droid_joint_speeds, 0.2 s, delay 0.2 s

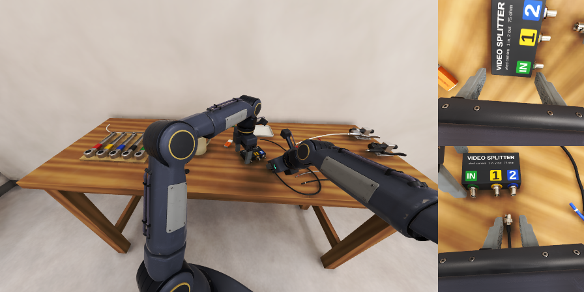R joints -41 28 -12 89 -2 37 -25, 527 62 27, 44 43 -78, 78 -62 10, 25. L joints -15 30 -4 67 -17 88 -27, 528 193 25, 0 0 -100, -64 -77 0, 78. Torso joints 270. Base. Camera 49 43 448, 69 39 -61, 49 -87 0

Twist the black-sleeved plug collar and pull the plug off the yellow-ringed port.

[-0.09, -0.16, 0.00, -0.25, -0.07, 0.42, 0.08, 0.77, -0.08, 0.06, 0.02, -0.53, -0.01, 0.48, -0.06, 0.29, 0.000, 0.000, 0.000, 0.00]
